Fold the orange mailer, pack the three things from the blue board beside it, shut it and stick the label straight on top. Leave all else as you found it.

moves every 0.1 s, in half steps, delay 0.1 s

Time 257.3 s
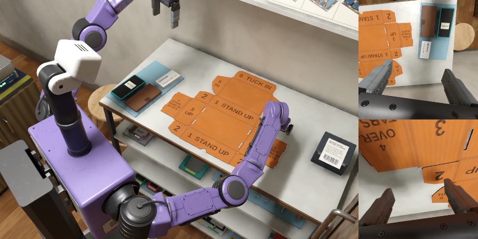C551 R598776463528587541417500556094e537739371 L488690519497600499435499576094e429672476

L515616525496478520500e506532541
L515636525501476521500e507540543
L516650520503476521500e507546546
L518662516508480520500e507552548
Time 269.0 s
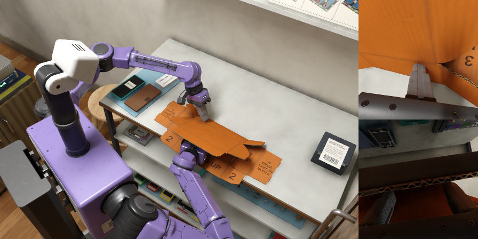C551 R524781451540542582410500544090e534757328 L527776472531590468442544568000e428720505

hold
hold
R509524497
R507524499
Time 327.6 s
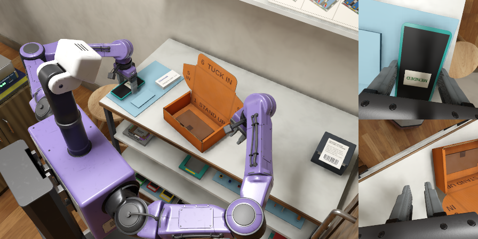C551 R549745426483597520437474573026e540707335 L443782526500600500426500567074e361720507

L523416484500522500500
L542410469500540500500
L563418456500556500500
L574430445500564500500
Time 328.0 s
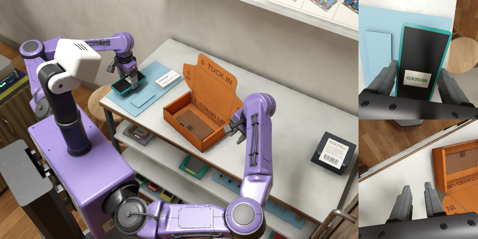C551 R549745426483597520437474573026e540707335 L446770524501600500433500575074e364717507

L583454437500568500500e574456516
L586472431500568500500
L590488427500568500500
L593494424500568500500
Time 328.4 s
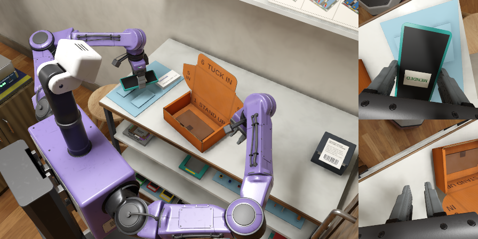C551 R549745426483597520437474573026e540707335 L460761514500600500467500595074e376708510

L594498421500568500500
L594500421500568500500e600486500
L595500423499568499500
L595502426499568499500
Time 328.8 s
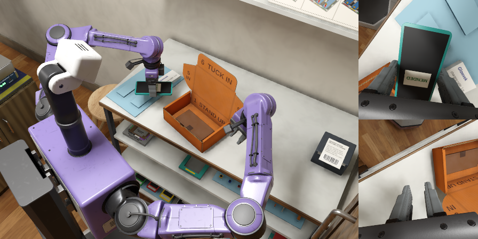C551 R549745426483597520437474573026e540706335 L476760500500600500508500600074e393703511

L593502427500568497500
L595502426500568497500e604506477
L596502424500568497500e604512471
L595504426500564500500e606518464
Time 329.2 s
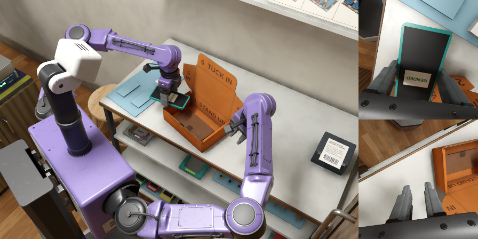C551 R549745426483597520437474573026e540706335 L493761488500600500548500588074e411702508

L587508435501552499500
L578510446501538499500
L568514459500520497500
L558514465
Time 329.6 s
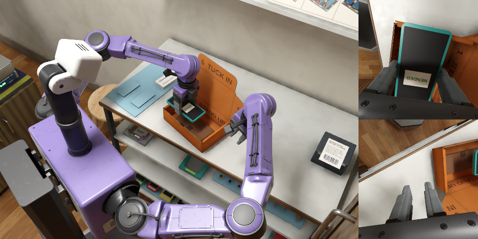C551 R550745426483597520437474573026e540707335 L508762476499600500574500567074e429705502

L538512479
L519506491
L506502500
hold
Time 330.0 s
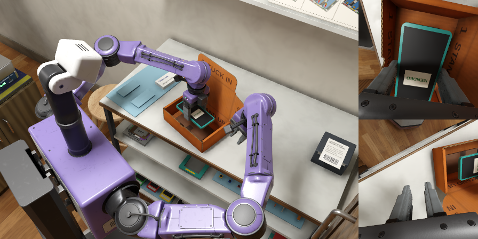C551 R550745426483597520437474573026e540707335 L516764471500600500577500564074e436706497

hold
hold
hold
L500532500e503524506
L500566500
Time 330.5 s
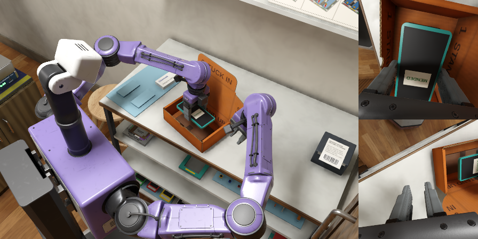C551 R550745426483597520437474573026e540707335 L516764471501600500576500565074e436706497

L499586499
L500580500
L499558499
L499538499
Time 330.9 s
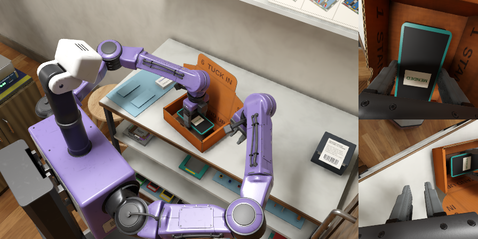C551 R550745426483597520437474573026e540707335 L517776471500600500576500565074e437712498

L499518499
L500508500500500500510
hold
hold
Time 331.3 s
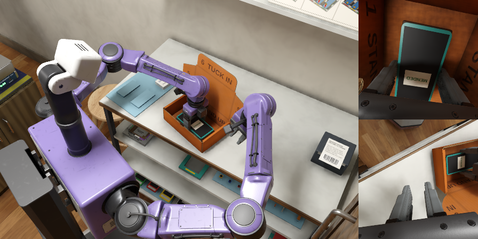C551 R549745426483597520437474573026e540707335 L516781471500600500576500565084e438714498

hold
L499492501e497504503
L496462498e494490503
L494428497
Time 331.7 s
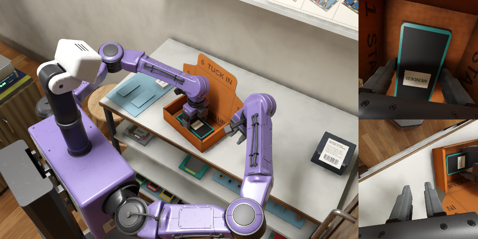C551 R549745426483597520437474573026e540707335 L516781471500600500576500565084e438715499

L493402495
L493400493
L495430494
L497466497
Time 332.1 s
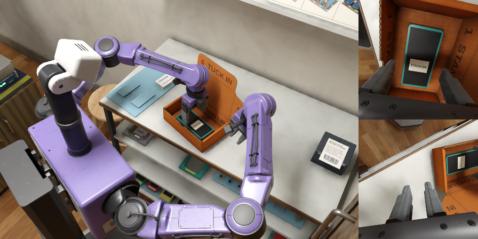C551 R549745426483597520437474573026e540707335 L515765471501600500576499565084e436708498

hold
hold
L500500500
hold
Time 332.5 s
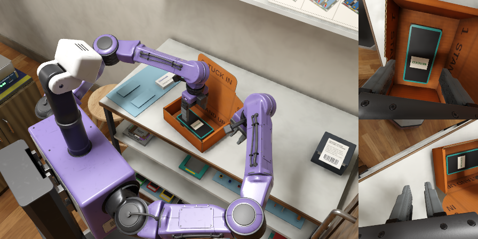C551 R549745426483597520437474573026e540707335 L515763471500600500576500565084e435705498

R496500496 L496498496 B502500500
R490500493 L490500493e494504505 B506500500
R485500487 L485500490e491504508 B509500500
R482500487 L482502487 B512500501
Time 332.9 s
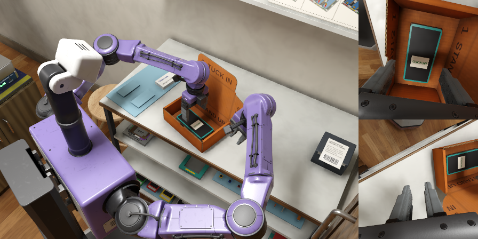C551 R550745426483597520437474573026e540707335 L515763470501600500576500565084e436705498

R478500485 L478500485 B513500502
R476500486 L475500485 B512500502
R481500488 L478500488 B510500502
R485500490 L485500490 B507500501
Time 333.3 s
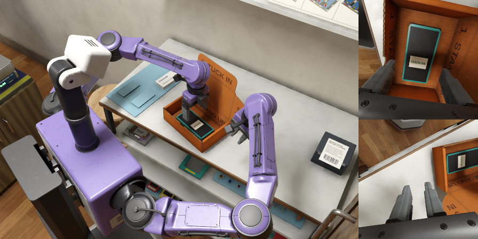C551 R550745427483597520437474573026e544707334 L516763471500600500576500565084e438705503

hold
R497500494 L499500496
hold
R499498496500502500500 L502498496
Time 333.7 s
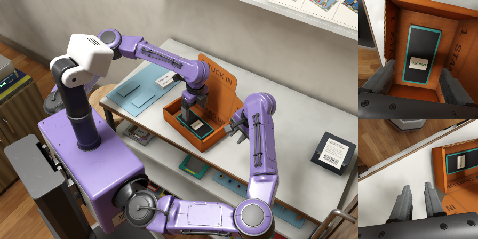C551 R550745427483597520437474573026e545707334 L515763471500600500576500565084e438704504

hold
R501500499
hold
R500500500 L499500501
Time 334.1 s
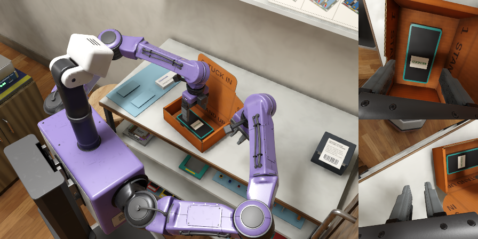C551 R550745426483597520438474574026e545707334 L515763470500600500576500565084e438704504

R499500501
R500500503
L499500501
hold
L491496503500494500497
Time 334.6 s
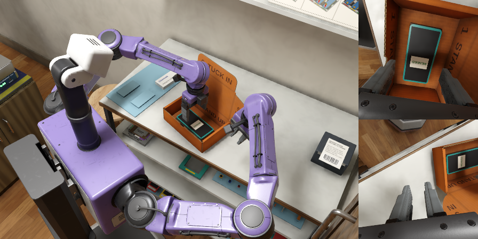C551 R550745426483597520438474574026e545707334 L515763471500600500576500565084e438704504

L461486514500476500500
L429476533500454500497
L410478562500438500500e404474540
L409488584500434500497e395486540
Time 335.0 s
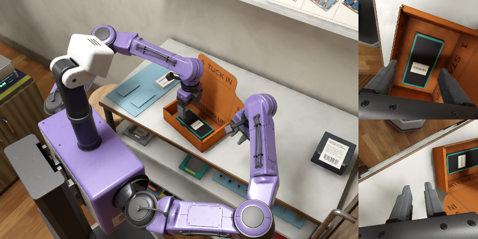C551 R550745426483597520438474574026e545707334 L508761474501600500565499576077e433701506

L414498599499432501500e392498537
L418502603499432501497e394500530
L418502603499432501500e397506524
L425504605500432503500e407510518
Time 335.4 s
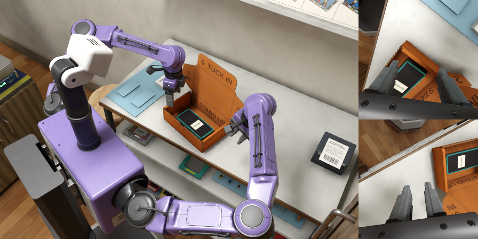C551 R550745426483597520438474574026e545707334 L493760490501600500529500596071e414700513

L449508607500432503500
L480516608500432503500
L518522611501432501500
L541528612501432501500e538508500
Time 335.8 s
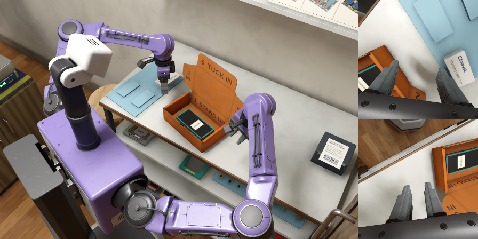C551 R549745426483597520438474574026e545707334 L485762508500600499489501599071e402701515

L547534612501432501500e551512499
L536542606500432500500e547518500
L505554599501434499500e520520504
L478558586501438499500e494524508
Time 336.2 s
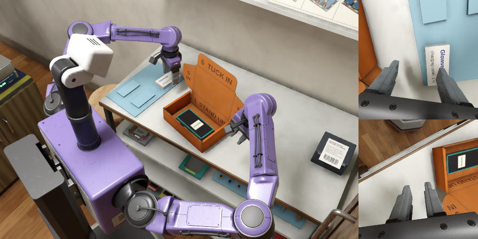C551 R550745426483597520438474574026e545707334 L492768527499600499450500587071e409703515

L472544556501458499500
L482522528
hold
hold
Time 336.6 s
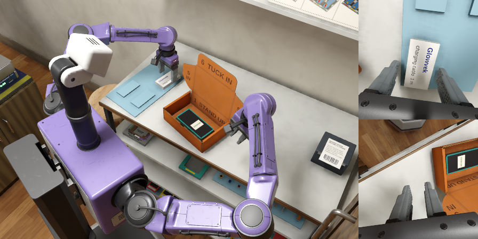C551 R550745427483597520438474574026e545706334 L488775537500600499431501572071e408706516

L501500499
hold
hold
L500510503
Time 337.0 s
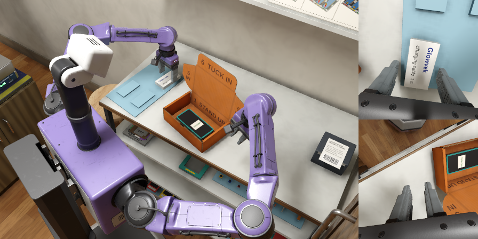C551 R550745426483597520438474574026e545706334 L488775537500600500431500573071e408706516

L500524506500498500500
L500534506
L498534504
L499530501
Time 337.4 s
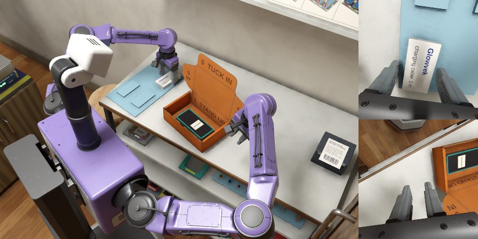C551 R550745426483597520438474574026e545706334 L488779537500600500431500572071e408707516

L500526500
L500520500
hold
hold
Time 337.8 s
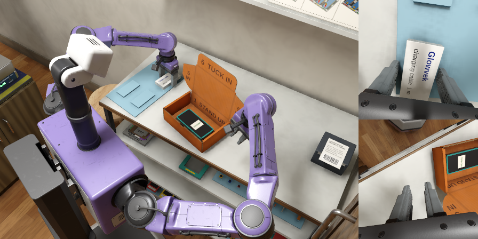C551 R550745426483597520438474574026e545706334 L488783538500600500431500572071e409709517

hold
L500500500500500500497
L500500500500500500496
hold
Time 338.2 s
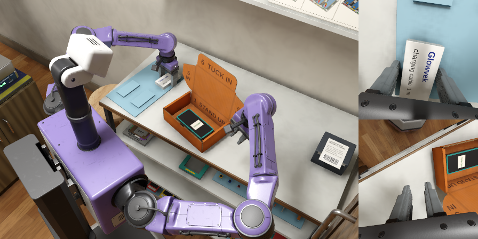C551 R550745426483597520438474574026e545706334 L488783538500600500431500572067e409709517

L500500500500500500497
hold
L500500500500500500497
hold
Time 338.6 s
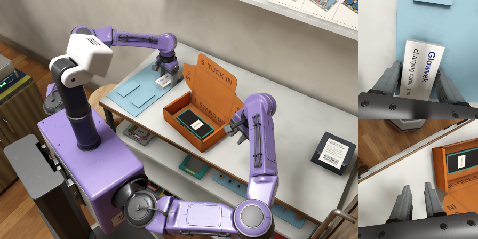C551 R550745426483597520438474574026e545706334 L488783538500600500431500572061e409709517

L500500500500500500497
hold
L499498499500500500497
hold
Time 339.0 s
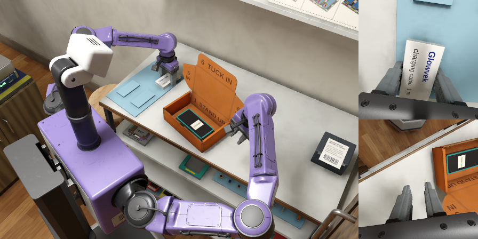C551 R550745426483597520438474574026e545706334 L488784538500600500431500572056e409709517

L500498500500500500497
L500500500
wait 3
L499472499
L499444493500504500500e489484497
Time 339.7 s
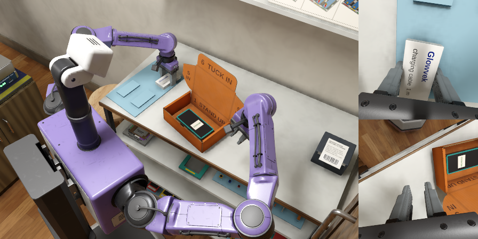C551 R550745426483597520438474574026e545706334 L488783538500600500431500572055e409709517

L493424471501520499500
L485422443500540500500
L479426421501554501500
L474432410501562501500
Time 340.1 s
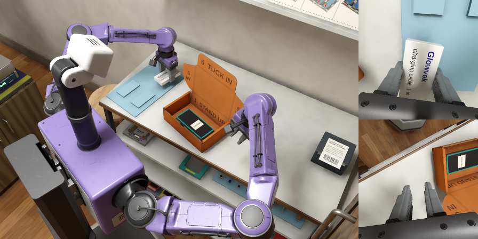C551 R550745426483597520438474574026e545707334 L487773534501600500438500578055e405706516

L471444404500566500500e462486497
L470454400499568501500e463494499
L467470397499568501500
L469482396499566501500
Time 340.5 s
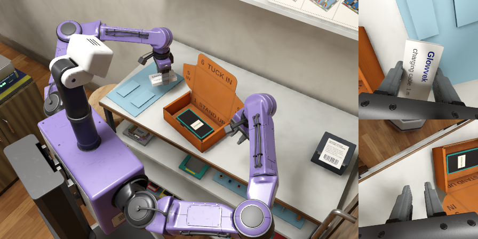C551 R550745426483597520438474574026e545707334 L483762517501600500472500596055e399702515

L487494398499566501500
L512498404499566501500
L546502411499568501500e565492497
L572502419500566500500e591494492
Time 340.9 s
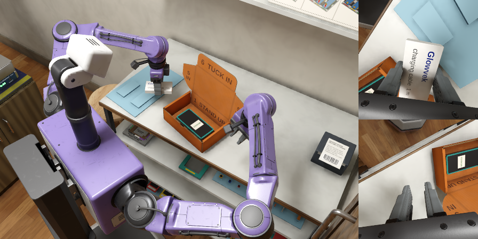C551 R550745426483597520438474574026e545707334 L480760500501600500511500599055e398701515

L588504424500566500500e602496487
L590504427500566500500e607502480
L593504427500566500500e607508474
L593504427499564499500e604512469
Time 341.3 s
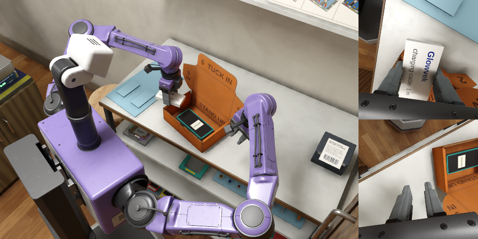C551 R550745426483597520438474574026e545707334 L494761487500600500549500587055e414700513

L586506437499550499500e595514467
L576510446499534499500
L564514460500518497500
L555516468
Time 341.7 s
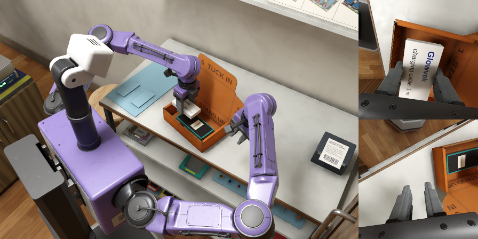C551 R550745426483597520438474574026e545707334 L509762475499600500574501567055e432702508

L537512482
hold
hold
L500500500
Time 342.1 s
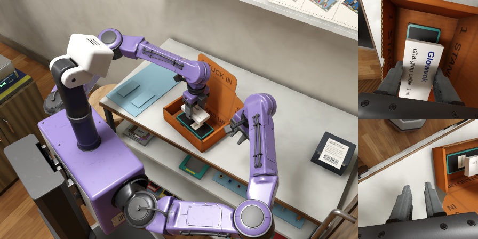C551 R550745426483597520438474574026e545707334 L516764471500600500577500564055e439703504

hold
R499498501500498500530 L500506500
R500492511501484499500 L500546500500498500500e505526506
R499484523500468497500 L499584501e508544509
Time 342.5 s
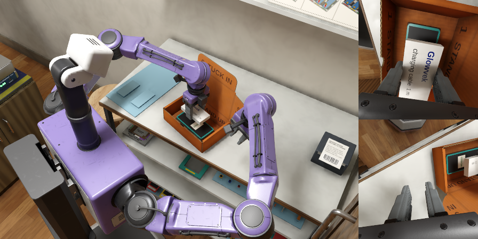C551 R550745426483597520437474574044e545707334 L516764471501600500577499564055e439703504

R497480532502458496500 L497590500e508546509
R497478535502454496500 L499564501e507534505
R497478535502454496500 L499532499
R497476532502452496500 L499512499500500500510
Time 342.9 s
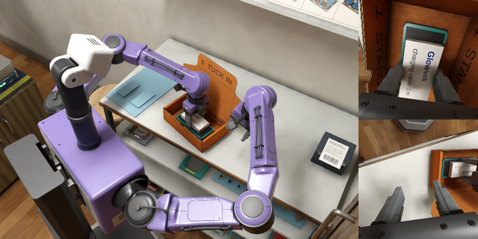C551 R549742431481597517423475558056e546705340 L516777471500600500576500565055e440710505

R496476534500452494500
R496478534500454494500 L500492500
R497478535502454496500 L496454498499500501500
R502478534502454496500e498498554 L492412500497500503497
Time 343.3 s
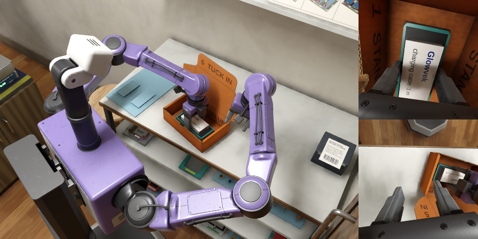C551 R549738437480597511409477534056e545703350 L516779471500600500576500565065e440711505

R503480533502454496500 L481386518494500503500e472450505
R506482533502454496500 L469388540493500504497e456456514
R509486533502454496500 L458402569493500504500e444468522
R513486534502452496500 L450414587493500504497e435472524
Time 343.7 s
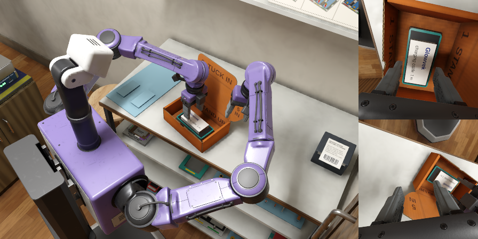C551 R550735442479598507403479507056e545702360 L513762473499600497576503565059e436704506

R517488533503454494500 L448420597e433478524
R520490530503454494500 L447420598496500504500e436480519
R523492531502454493500 L447420598494500505500e441480513
R526494531500454494500 L450422599494498505500e453480508
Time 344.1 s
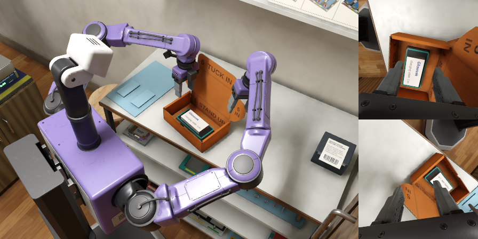C551 R552733448480598502404481482056e543702369 L506750487498600494576506565056e424699510

R526494531500454494500 L472428602494500505500
R526496531502454496500e472492558 L502436602494500505500
R527496529502452496500e467490558 L547452592494500505500
R529496528502456496500e462488557 L578466578496500504500
